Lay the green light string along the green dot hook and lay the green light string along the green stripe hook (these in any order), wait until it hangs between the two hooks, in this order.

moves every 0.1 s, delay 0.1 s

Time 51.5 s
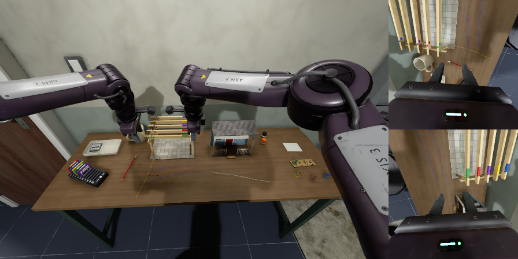C539 R501610375499597526495474596045e556528306 L442609372499597526505526403045e408528289

hold
hold
hold
hold
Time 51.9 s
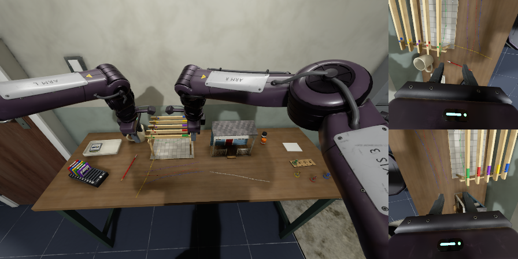C539 R501610375499597526495474596045e556528306 L442609372499597526505526403045e408528289

hold
hold
hold
hold
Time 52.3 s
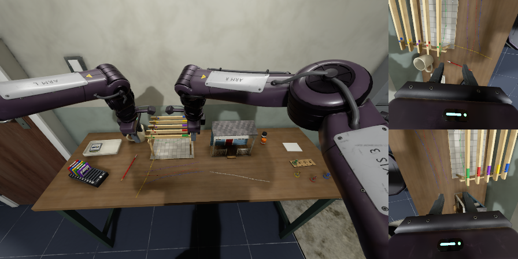C539 R501610375499597526495474596045e556528306 L442609372499597526505526403045e408528289

hold
hold
hold
hold
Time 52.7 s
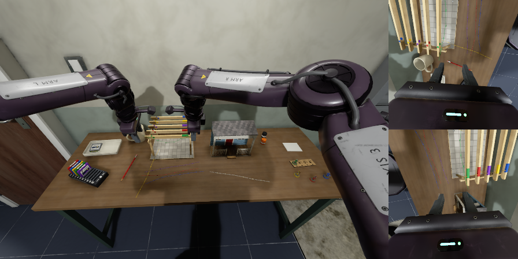C539 R501610375499597526495474596045e556528306 L442609372499597526505526403045e408528289

hold
hold
hold
hold
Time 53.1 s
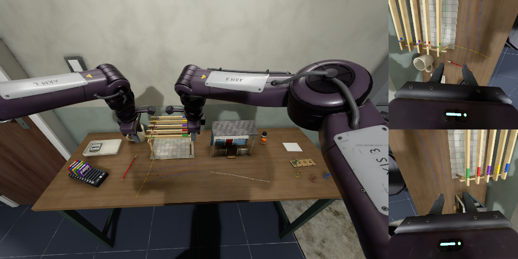C539 R501610375499597526495474596045e556528306 L442609372499597526505526403045e408528289

hold
hold
hold
hold
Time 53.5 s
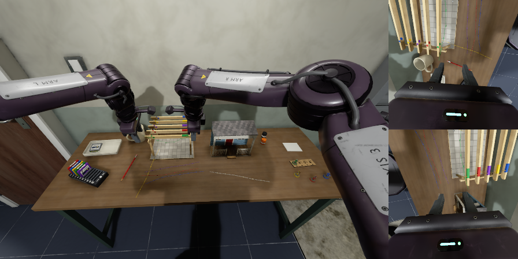C539 R501610375499597526495474596045e556528306 L442609372499597526505526403045e408528289

hold
hold
hold
hold
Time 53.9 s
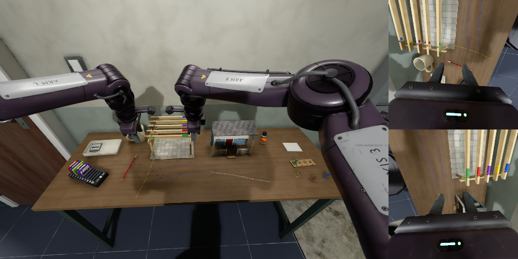C539 R501610375499597526495474596045e556528306 L442609372499597526505526403045e408528289

done
